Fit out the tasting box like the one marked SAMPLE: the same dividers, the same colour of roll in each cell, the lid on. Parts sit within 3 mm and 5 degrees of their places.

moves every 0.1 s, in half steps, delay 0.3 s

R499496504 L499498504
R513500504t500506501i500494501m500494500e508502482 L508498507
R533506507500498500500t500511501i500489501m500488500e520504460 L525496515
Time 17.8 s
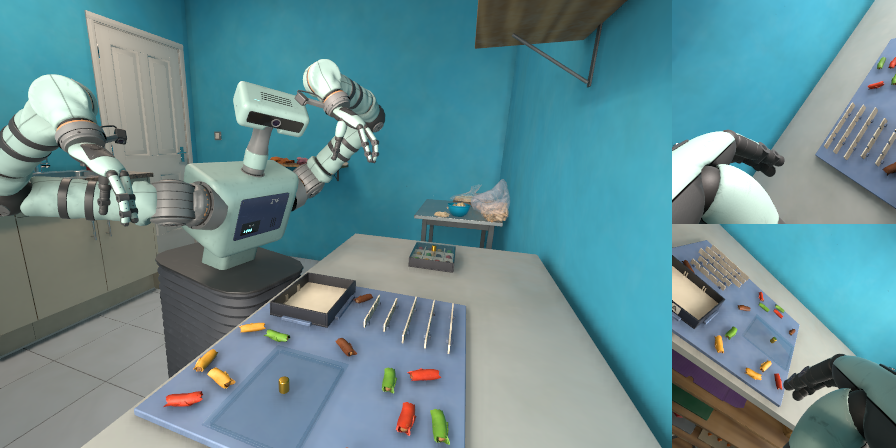C513 R407527380500600500583500444081t513490603i518589604m503590605e330524413 L506505440500600500417500556081t513510603i518411604m503410605e523477517

R560512510500496500500t500511501i500488501m500488500e533500439 L549496525
R587518512500494500500t500512500i500489500m500488500e550492422 L568498536
R600520515498494499500t500511500i500489500m500488500e561480419 L580498544
R604522516498494499500t500512500i500489500m500488500 L586498546
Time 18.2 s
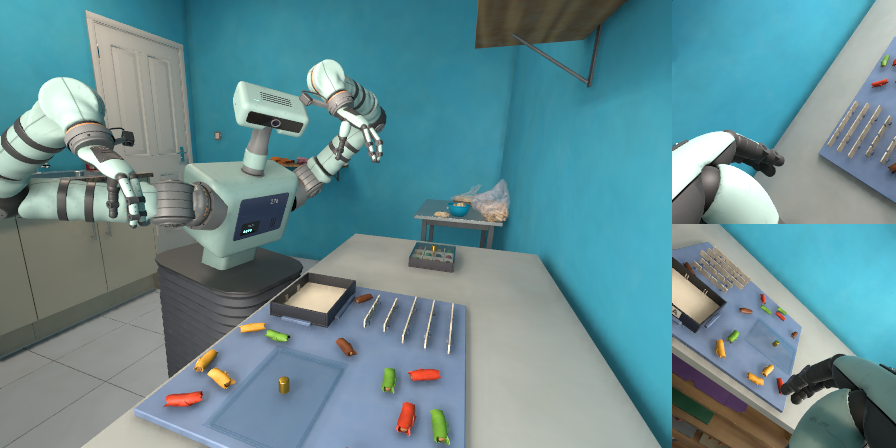C513 R414529381500600500583500445068t513499605i518579606m503580605e334524405 L511505442500600500417500556081t513510603i518411604m503410605e526479521

R604524516501494498500t500513500i500489500m500488500e577470429 L586496546
R603524514501494498500t500511500i500488500m500488500e586472434 L584496545
R599520512499494497500t500510500i500487500m500488500 L579498541
R594520515499494497500t500510500i500494500m500495500 L572498537
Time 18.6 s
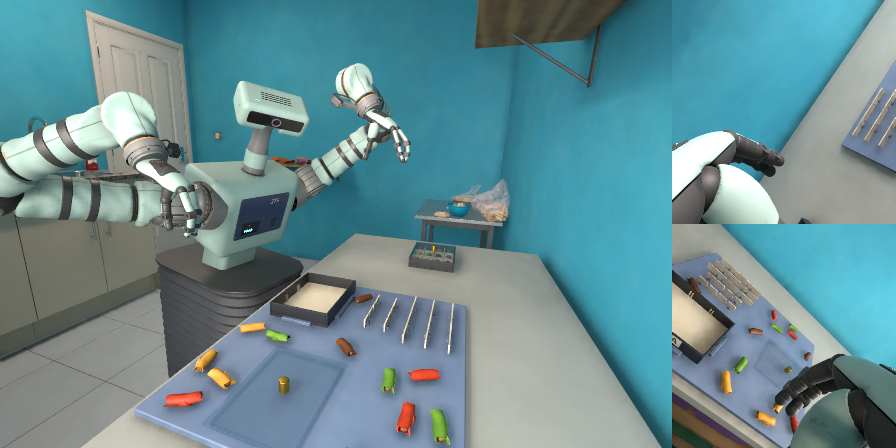C513 R437535384499600500586501449041t513512605i518566606m503566605e349518388 L530505452500600500417500557081t513510603i518411604m503410605e533486532

R576516513499494497500t500506500i500494500m500494500 L557496532
R554512510t500504500 L538496524
R530504506t500500499i500497499m500499499 L521496513
Rt501510497i500492497m500496498
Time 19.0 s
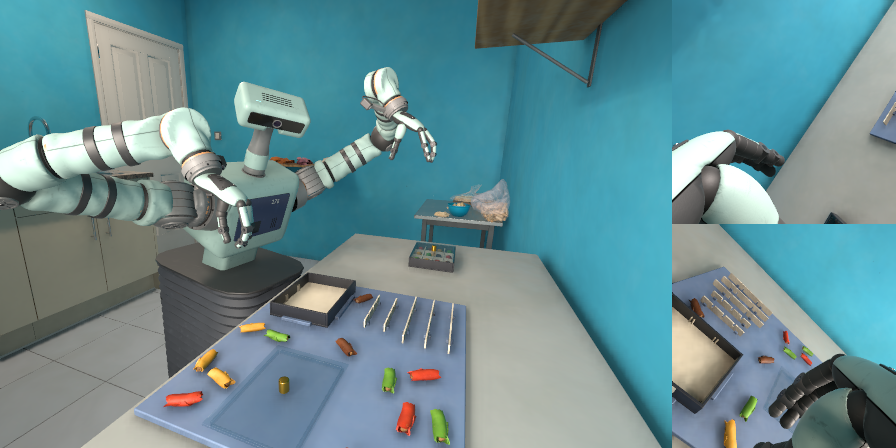C513 R458539386499600500588501453020t513523605i518555606m503556605e366512379 L546505459500600500417500556081t513510603i518411604m503410605e537492540

Rt500502500i500499500m500499500
R497498501
hold
hold
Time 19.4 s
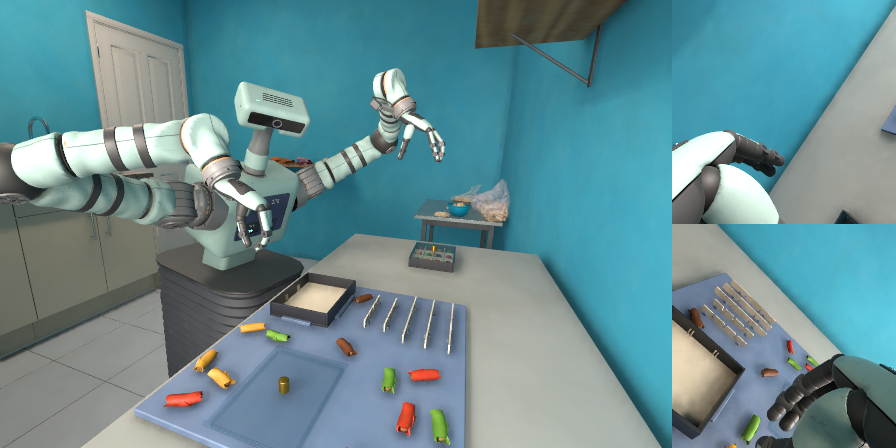C513 R461540387500600500588500453009t513529603i518549604m503552604e370511378 L549505461500600500417500556081t513510603i518411604m503410605e537493541

Ri500501500 L499498504
R499492504 L498496506
hold
hold
L497496501
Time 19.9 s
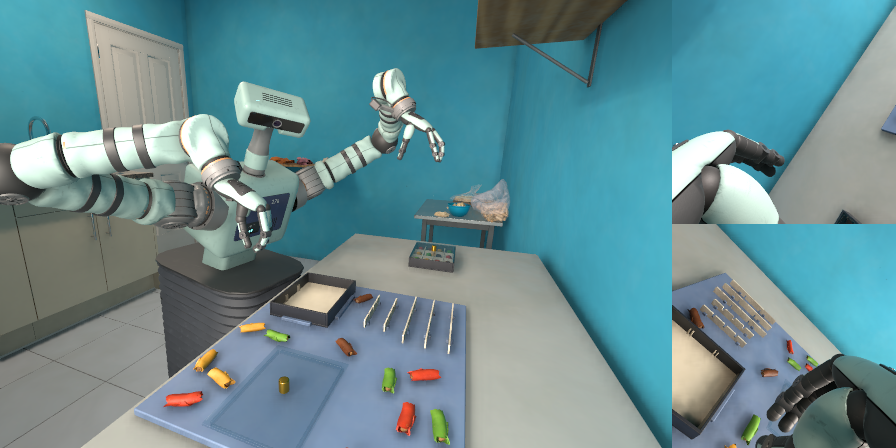C513 R462541387500600500588500453013t513526605i518552606m503552605e370511378 L549505461500600500417500556081t513510603i518411604m503410605e537493542

hold
hold
R497496501
R497496497
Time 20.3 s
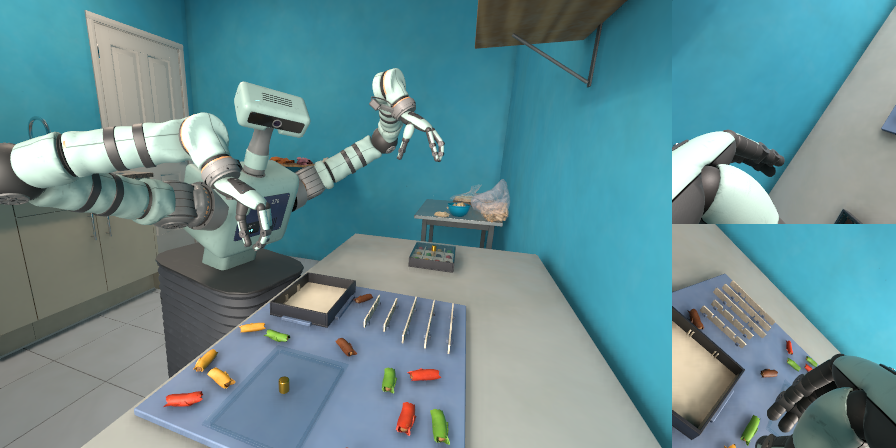C513 R462540387500600500588500453014t513526605i518552605m503552605e370511378 L549505461500600500417500556081t513510603i518411604m503410605e537493541

R496496492501502498500
R496498488501506498500
R495498484501508496500
R496498480504508495500e494510498
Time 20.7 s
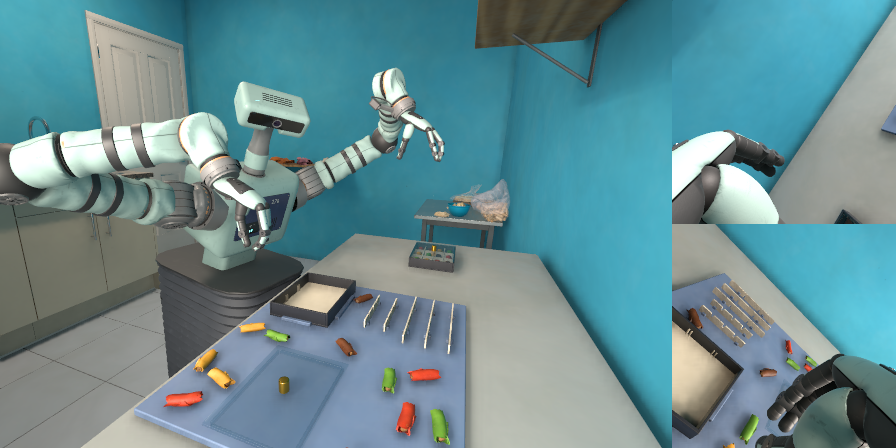C513 R461540386501600500588499453014t513526605i518552605m503552605e369511378 L549505461500600500417500556081t513510603i518411604m503410605e537493541

R496498475504510495500e495516496
R494500473504512493500e495520496
R495504471504512493500e491524495
R498504470507510492500e496526494
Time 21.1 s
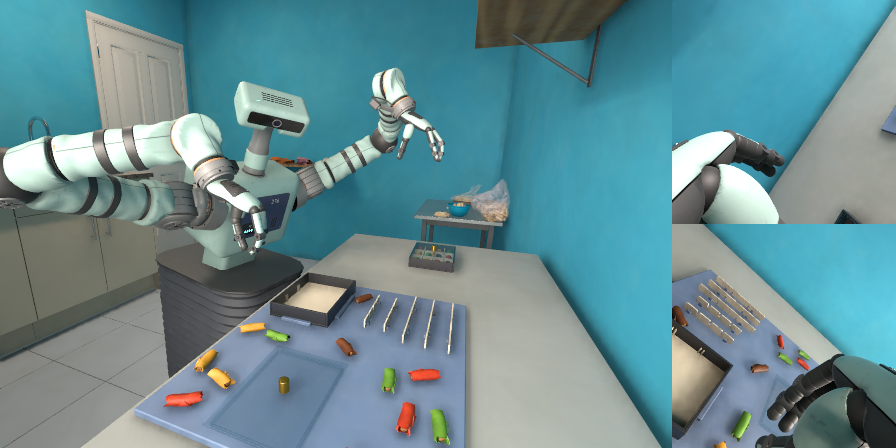C513 R461540381504600503585498447014t513526605i518552605m503552605e367513378 L549505461500600500417500556081t513510603i518411604m503410605e537493541

R501508471510510491500e496530492
R506512470510510491500e504534489
R511516474511508491500e509538486
R518520479514508490500e516540484
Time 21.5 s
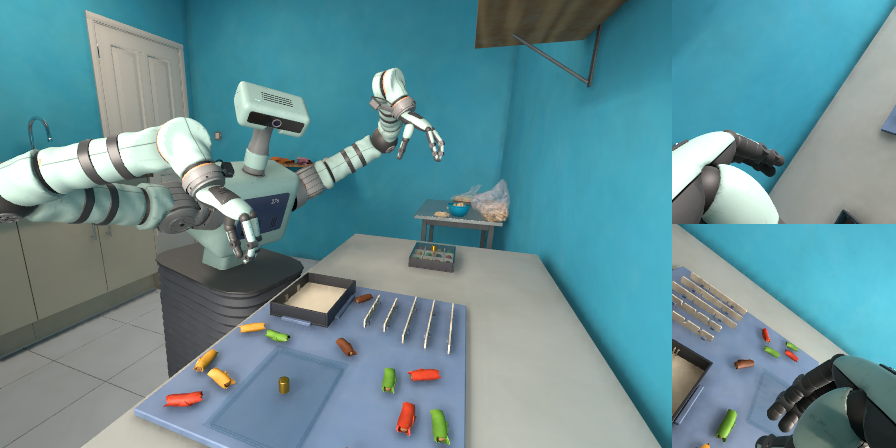C513 R461542374511599508580496440014t513526605i518552605m503552605e365520377 L549505461500600500417500556081t513510603i518411604m503410605e537493541

R527522484514504490500e523538482
R537522491513500492500e530536479
R545524498515498492500e542536476 Le502502494
R552524507515496494500e553536476
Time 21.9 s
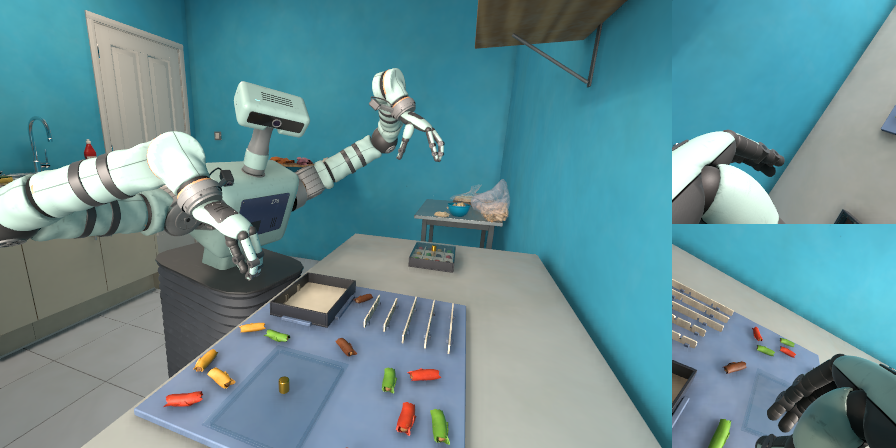C513 R465547369518597517576497435014t513526605i518552605m503552605e368529373 L549505461500600500417500556081t513510603i518411604m503410605e537493541

R559522518512492496500e559530476 L499496504
R567522527510490497500e567522476
R572518537504486499500e577512478
R572512543502484501500e580504481
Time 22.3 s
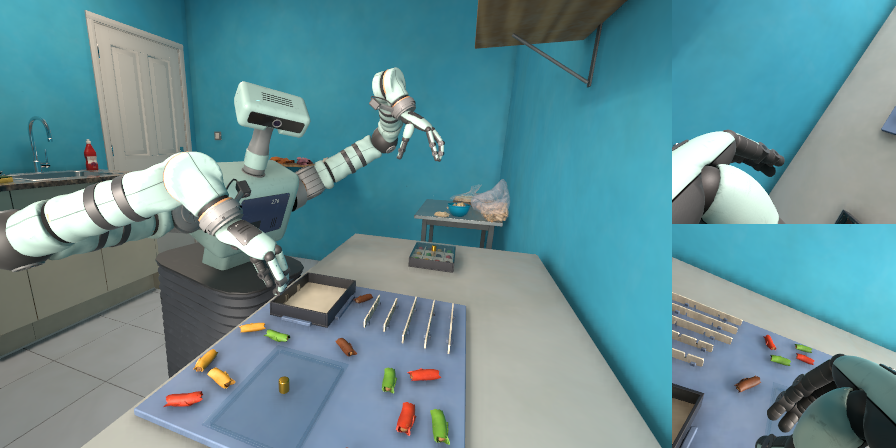C513 R477553370521594528578501438014t513526605i518552605m503552605e379536368 L549505461500600500417500556081t513510603i518411604m503410605e537493541

R571508547499484502500e579496485
R568506548495484503500e580486489
R562502548492484506500e578476493
R555498548489486507500e573466497
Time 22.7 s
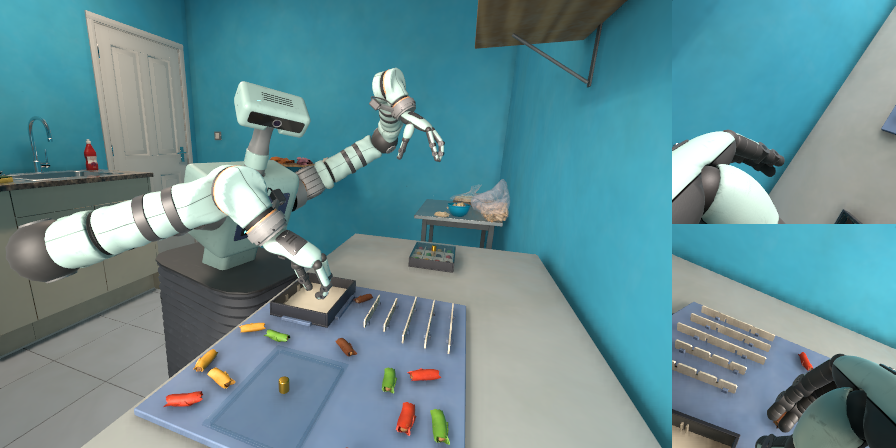C513 R493557379516593533585504447014t513526605i518552605m503552605e395536364 L549505461500600500417500556081t513510603i518411604m503410605e537493542

R549496544485488506500e569462502
R542494537484488505500e561460506
R537492529484490505500e556460508
R530490523482492504500e547454512
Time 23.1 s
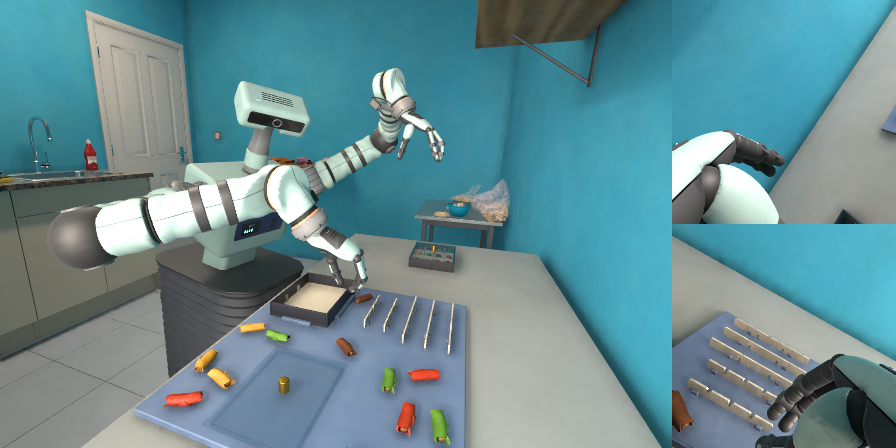C513 R505558388508596526590504456014t513526605i518552605m503552605e411529364 L549505461500600500417500556081t513510603i518411604m503410605e537493542

R524490517482494504500e540456513
R517486512482496504500e535456516
R513488506484496503500e525464513
R509488503487498502500e520472511
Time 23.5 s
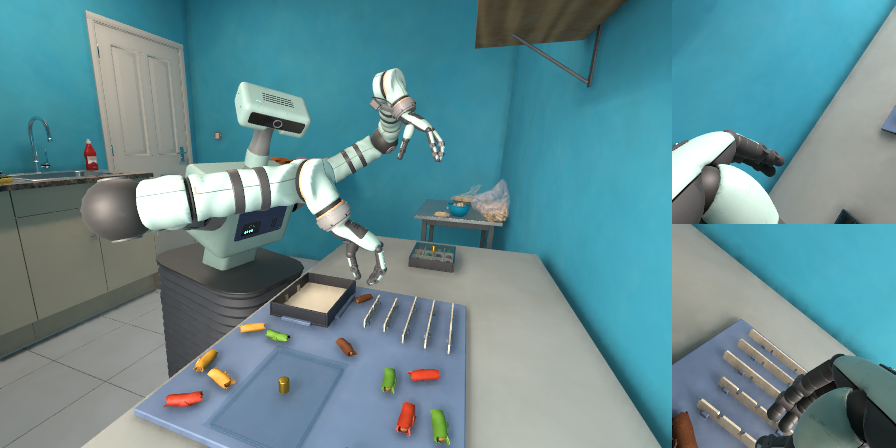C513 R513557393503599514592503462014t513526605i518552605m503552605e421519366 L549505461500600500417500556081t513510603i518411604m503410605e537493542

R508490501489500502500e520476511
R506488500491500501500e512480508
R501492503494498500500e511490506
R499494502
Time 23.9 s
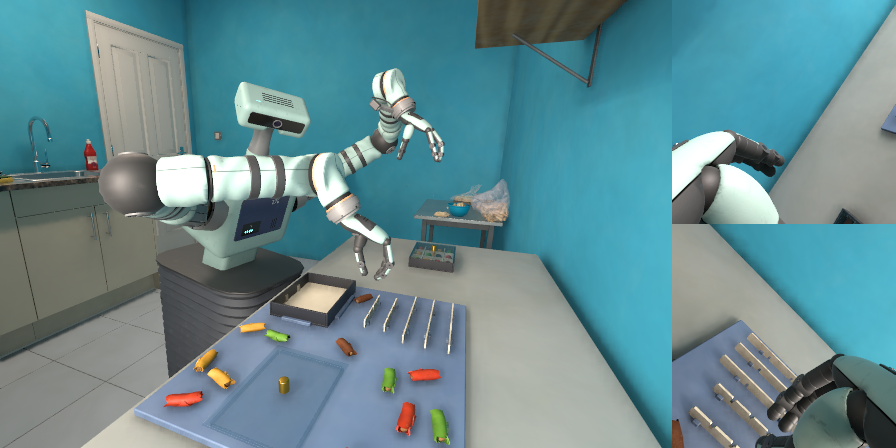C513 R515555393500600503593501463014t513526605i518552605m503552605e425511369 L549505461500600500417500556081t513510603i518411604m503410605e537493542

hold
hold
hold
hold
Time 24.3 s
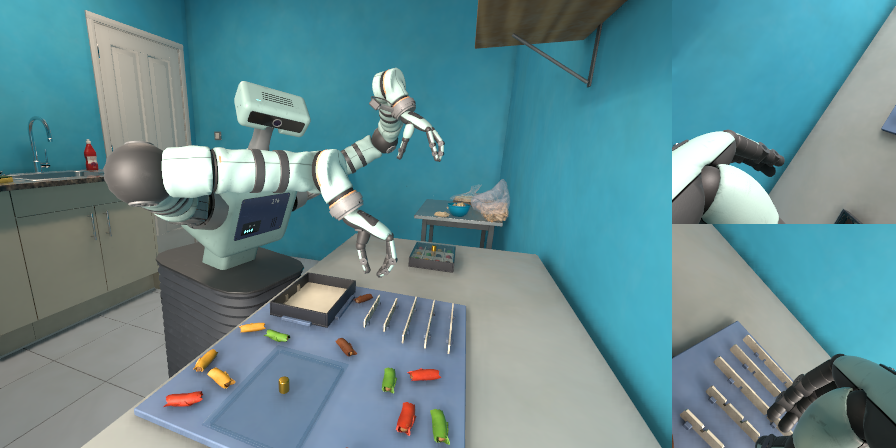C513 R516554393500600500593500464014t513526605i518552605m503552605e425509370 L549505461500600500417500556081t513510603i518411604m503410605e537493542

R497516503
R497536503
R497554503500502500500
R497564503
R497554503
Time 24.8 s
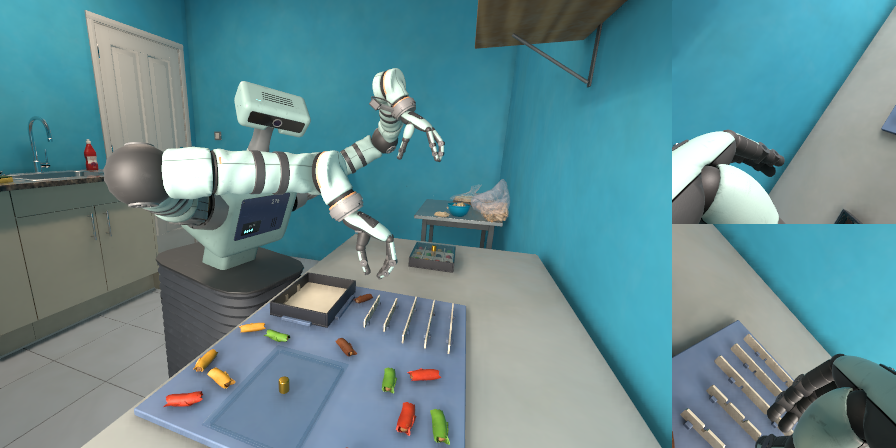C513 R516557393500600500593500464014t513526605i518552605m503552605e426511369 L549505461500600500417500556081t513510603i518411604m503410605e537493542

R497538501t500503500i500497500m500497500
R497526503t500506500i500494500m500495500
R497518503m500495500
R497508501t500505500i500494500m500495500
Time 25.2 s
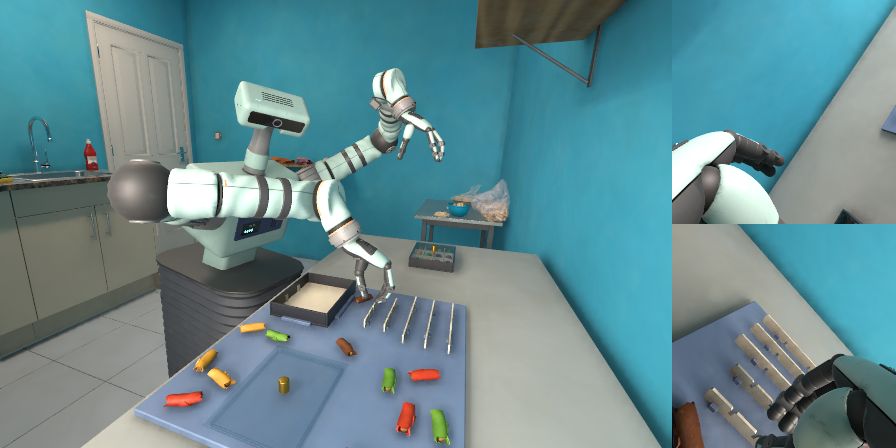C513 R515570393500600500593500463014t513526605i518552605m503552605e427517368 L549505461500600500417500556081t513510603i518411604m503410605e537493542

Rt500505500i500494500m500495500
Rt500505500i500499500m500499500
Rt500503499i500496498m500499499
Rt500505497i499495497m500498498
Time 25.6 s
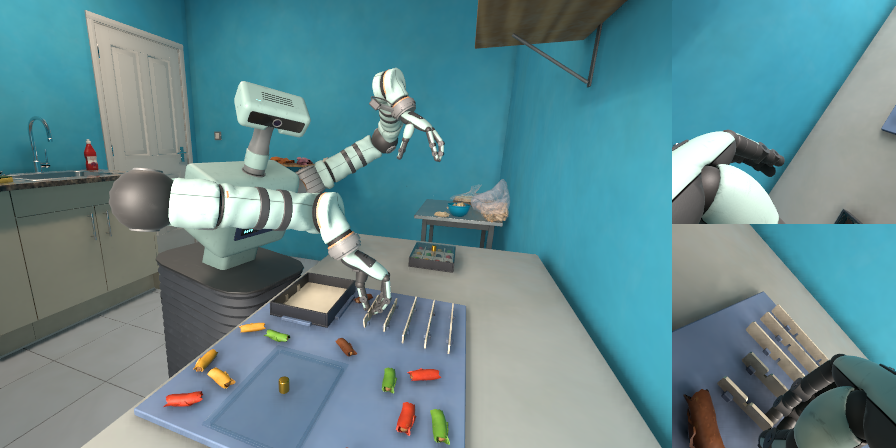C513 R515573393500600500593500463002t513532605i518547606m503547606e427518368 L549505461500600500417500556081t513510603i518411604m503410605e537493542

R497496501
R497484501500498500500t500504498
R497470503498492499500i500496499
R496466505498482499500t501504499
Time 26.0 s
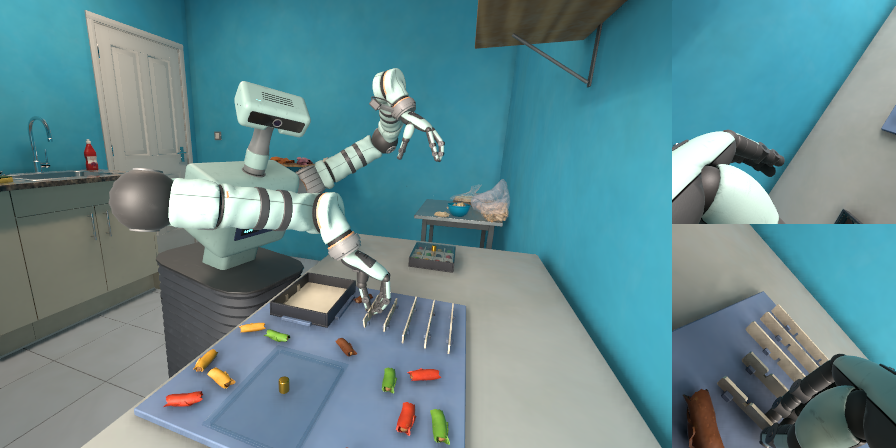C513 R515573393500600500593500463000t513534604i518546605m503546605e427518368 L549505461500600500417500556081t513510603i518411604m503410605e537493542

R494470504500472500500
R489474507500466500500
R484478509500464500500
R481482513500464500500
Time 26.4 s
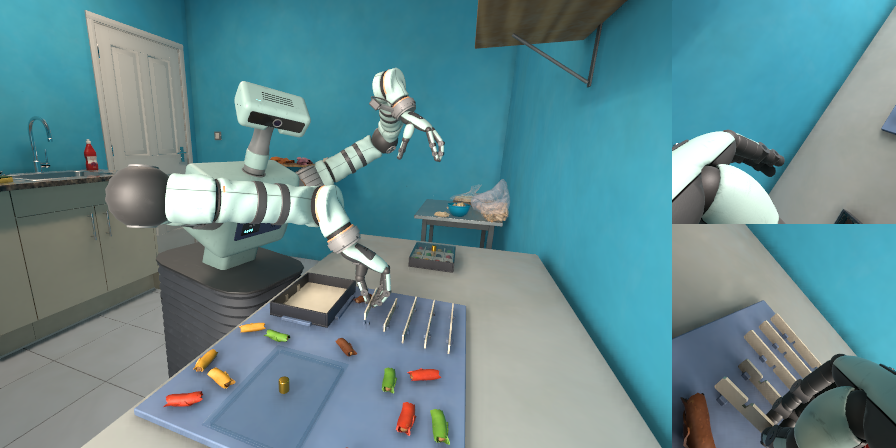C513 R515568394500600499596500472000t513534604i518545605m503546605e424516368 L549505461500600500417500556081t513510603i518411604m503410605e537493542

R478486516499464502500
R477488518500464500500
R477492518500464500500
R476496515500464500500
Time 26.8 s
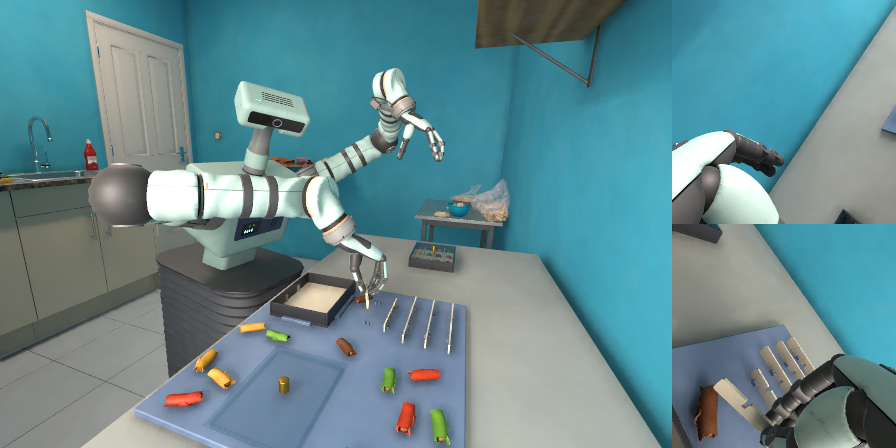C513 R512565396500600499600500499000t513534604i518545605m503546605e419517366 L549505461500600500417500556081t513510603i518411604m503410605e537493542

R476496515500464500500e490502499
R475496517498464499500
R477498520498462499500
R477498518499462502500
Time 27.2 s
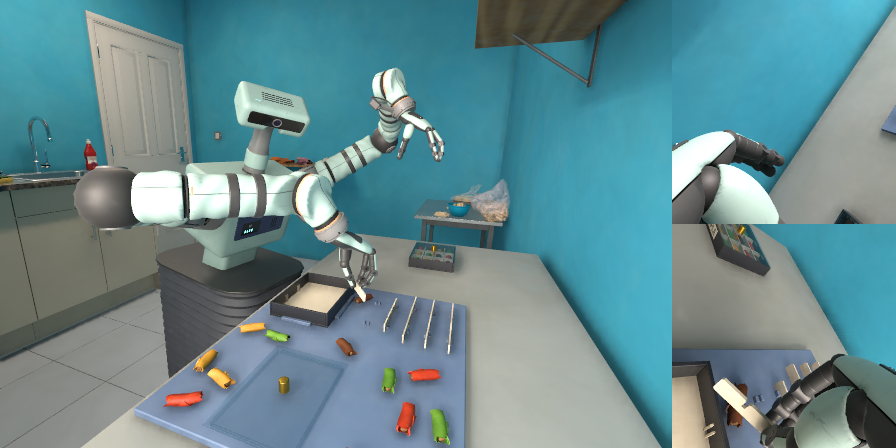C513 R507564399501600499596500527000t513534604i518545605m503546605e415517366 L549505461500600500417500556081t513510603i518411604m503410605e537493542

R476496515499464502500
R475498517500464500500
R475498517500464500500
R475498517500464500500
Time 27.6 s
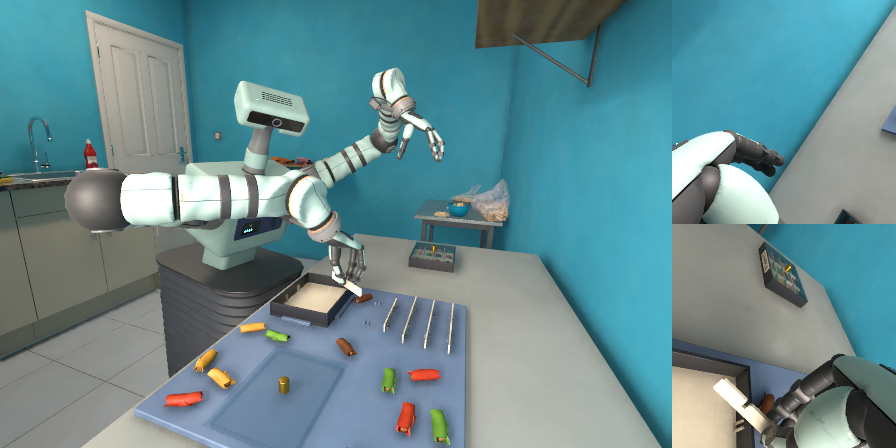C513 R502563403501600498585500553000t513534604i518545605m503546605e413519365 L549505461500600500417500556081t513510603i518411604m503410605e537493542

R477496518500464500500
R477500518500464500500
R478500516500464500500
R478500516500466500500
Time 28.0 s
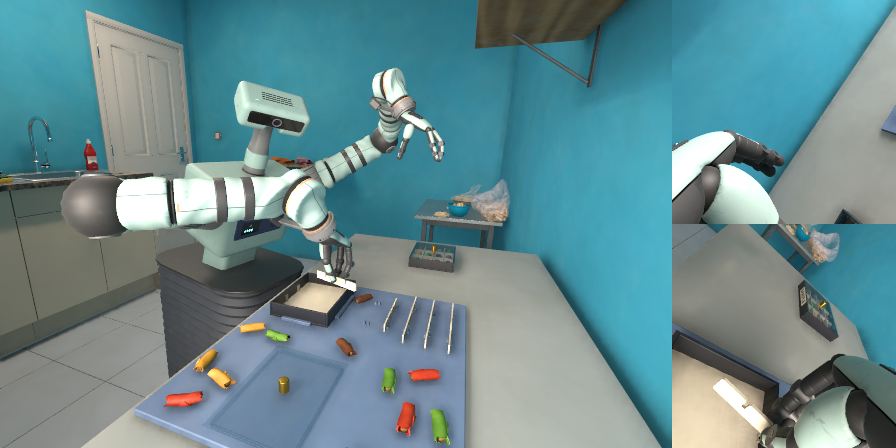C513 R497564406502600498568500574000t513534604i518545605m503546605e413521365 L549505461500600500417500556081t513510603i518411604m503410605e537493542

R480500514500470500500
R485502512500478500500
R489502507500484500500
hold
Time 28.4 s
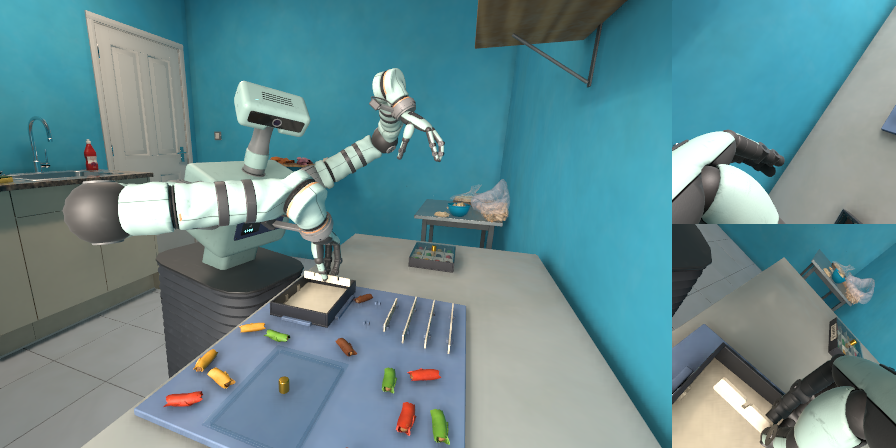C513 R492564409503600499546500589000t513534604i518545605m503546605e414523365 L549505461500600500417500556081t513510603i518411604m503410605e537493542

hold
R499496504499500502500
hold
hold
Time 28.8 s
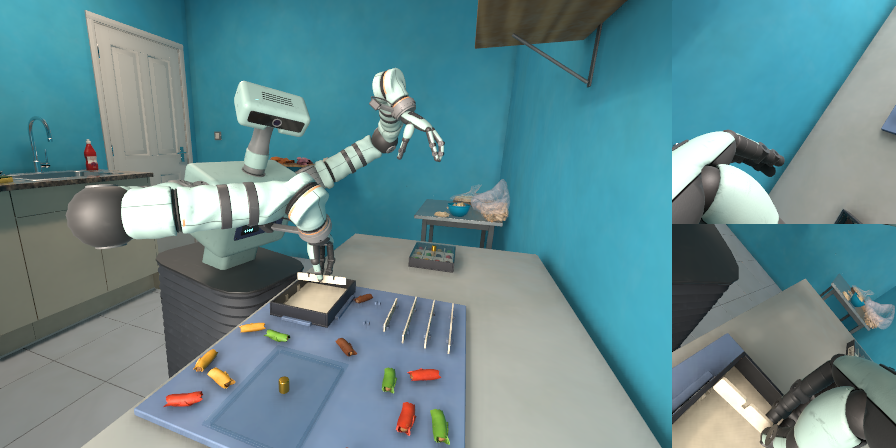C513 R490565410503600499537500593000t513534604i518545605m503546605e414524365 L549505461500600500417500556081t513510603i518411604m503410605e537493542

R501500498501504496500
R501504498504506495500
R500506500503504497500
R498506499501502498500
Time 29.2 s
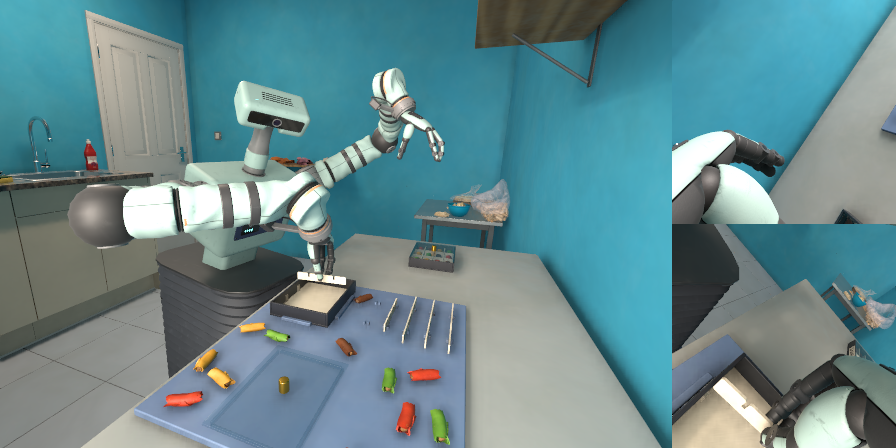C513 R490565411502600499537500593000t513534604i518545605m503546605e414524365 L549505461500600500417500556081t513510603i518411604m503410605e537493542

R495504503
R494502504
R497502503501500503500
R499504502503500505500
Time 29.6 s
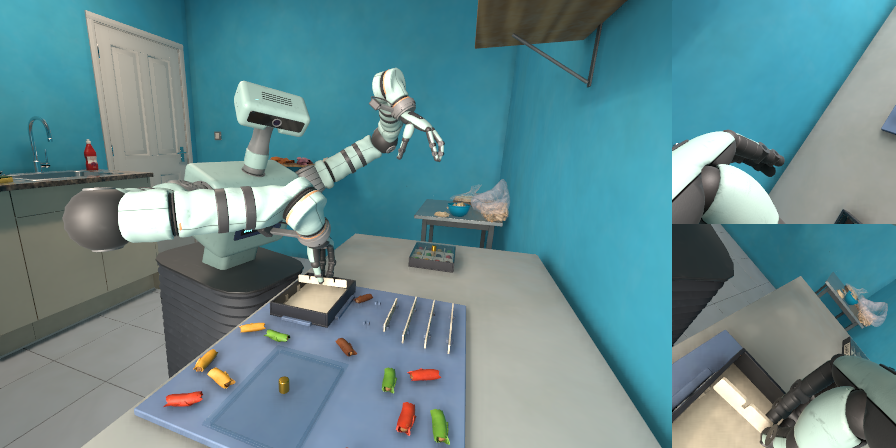C513 R491567410505600501540498592000t513534604i518545605m503546605e413525364 L549505461500600500417500556081t513510603i518411604m503410605e537493542

R501504503502500507500
R501504503502500507500
hold
R499500502
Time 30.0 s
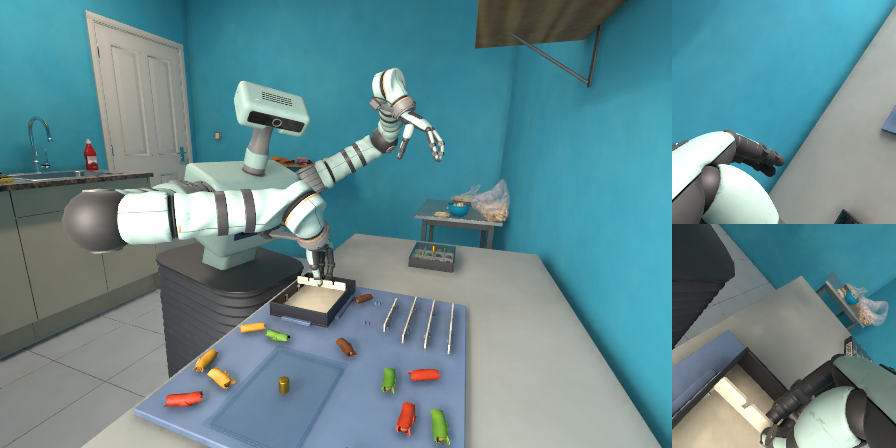C513 R490568411502600502540498592000t513534604i518545605m503546605e414525364 L549505461500600500417500556081t513510603i518411604m503410605e537493542

R499500502
hold
R498498499e500494500
R497500497m500499500e502496501
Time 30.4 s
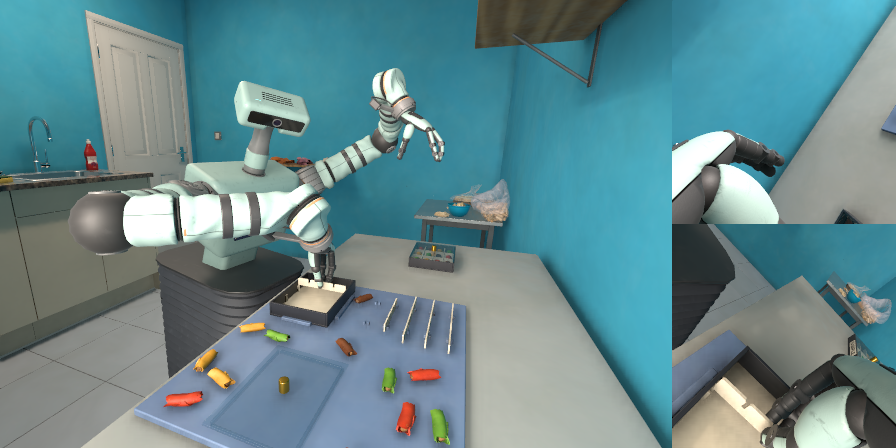C513 R491569411500600502540498592000t513534604i518545605m503546605e415526364 L549505461500600500417500556081t513510603i518411604m503410605e537493542

hold
hold
R499500502
R501500504
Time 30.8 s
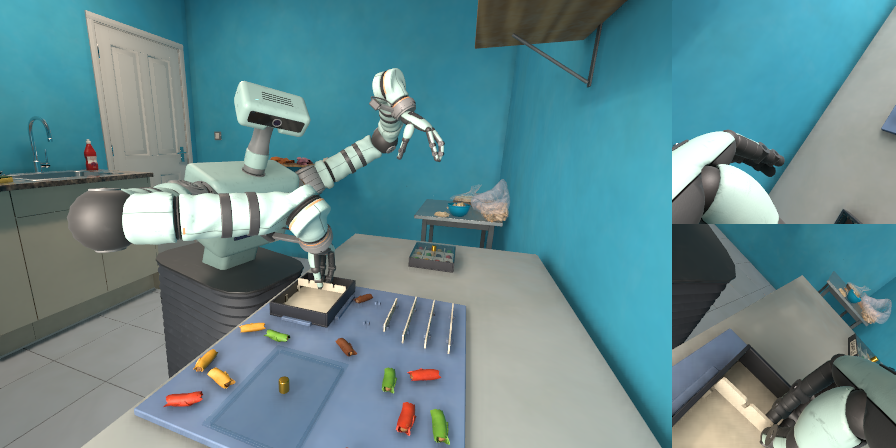C513 R490569410500600502540498592000t513534604i518545605m503546605e414525364 L549505461500600500417500556081t513510603i518411604m503410605e537493542

hold
hold
R498502499
hold
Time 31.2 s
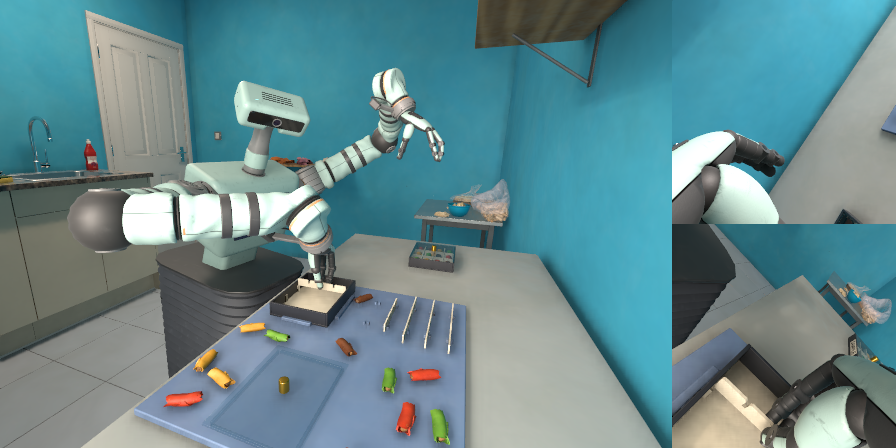C513 R491569411500600502540498592000t513534604i518545605m503546605e415525364 L549505461500600500417500556081t513510603i518411604m503410605e537493542

R498504499
R497504501
R499504502
hold
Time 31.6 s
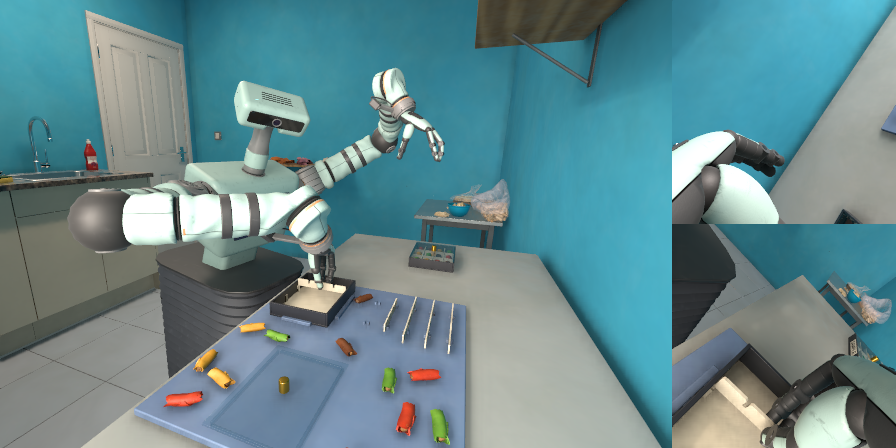C513 R490570410500600502540498592000t513534604i518545605m503546605e415525364 L549505461500600500417500556081t513510603i518411604m503410605e537493542

hold
hold
R497496501496500501500
R497492501490500503500
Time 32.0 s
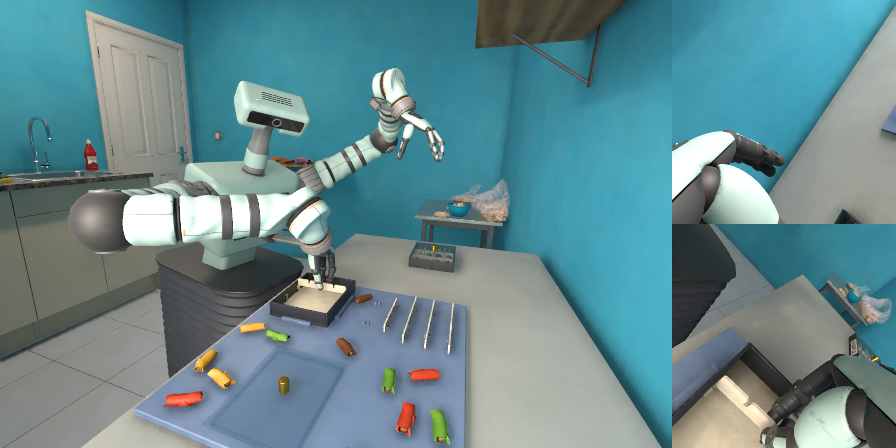C513 R491570410500600502540498592000t513534604i518545605m503546605e415525364 L549505461500600500417500556081t513510603i518411604m503410605e537493542

hold
hold
hold
R497496501501500498500
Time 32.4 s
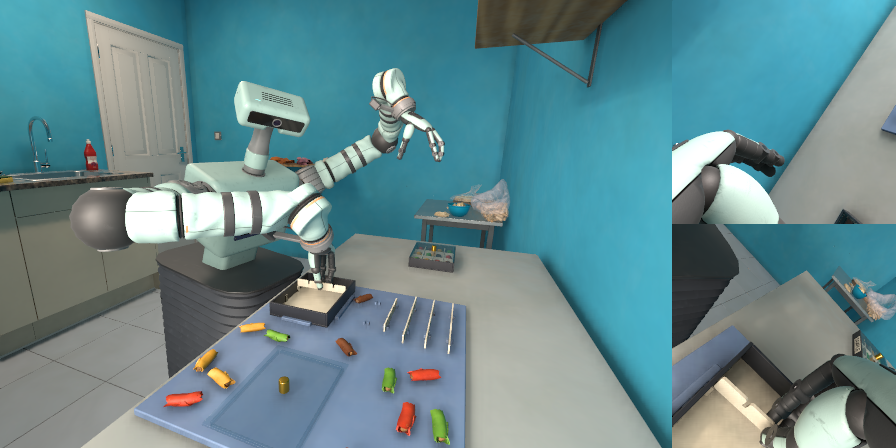C513 R490569410498600498540502592000t513533604i518545605m503546605e416524365 L549505461500600500417500556081t513510603i518411604m503410605e537493542

R499496502503502497500t500505498
R499496504
hold
R499498504
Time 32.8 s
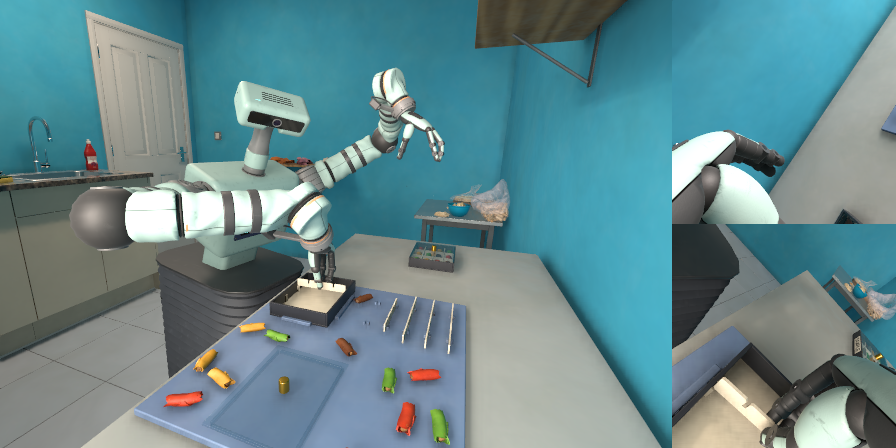C513 R490569410499600499540501592000t513534604i518545605m503546605e415524365 L549505461500600500417500556081t513510603i518411604m503410605e537493542

R499500504
R499500502
hold
R498500499
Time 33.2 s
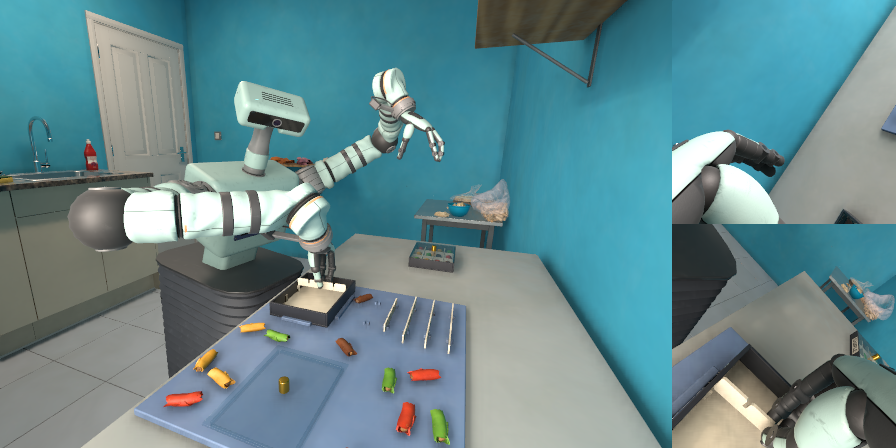C513 R490569411500600500541500591000t513534604i518545605m503546605e415525364 L549505461500600500417500556081t513510603i518411604m503410605e537493542

R497500497
hold
hold
R499498504
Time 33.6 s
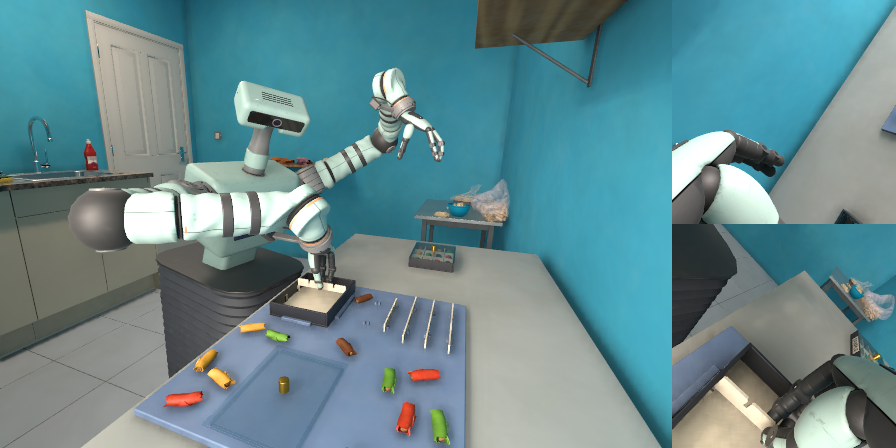C513 R490570410500600500541500591000t513534604i518545605m503546605e415525364 L549505461500600500417500556081t513510603i518411604m503410605e537493542

R500498506
hold
R499498502
R498500499
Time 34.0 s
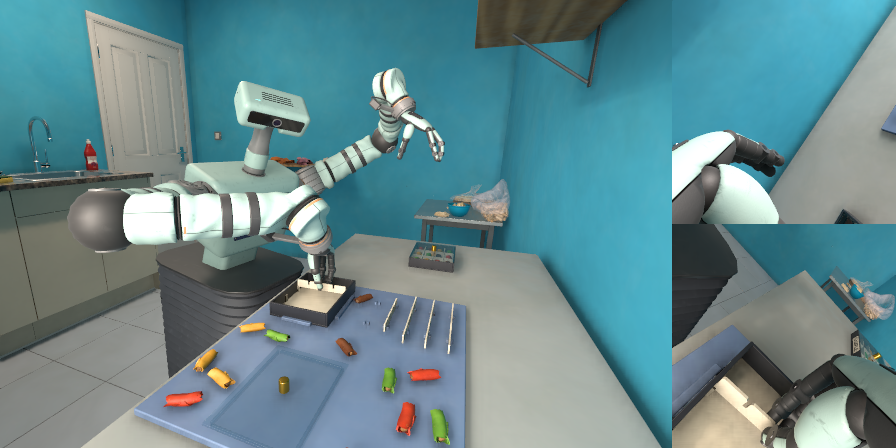C513 R490570411500600500541500591000t513534604i518545605m503546605e415525364 L549505461500600500417500556081t513510603i518411604m503410605e537493542

R496500499
R498500499
R499502502
hold
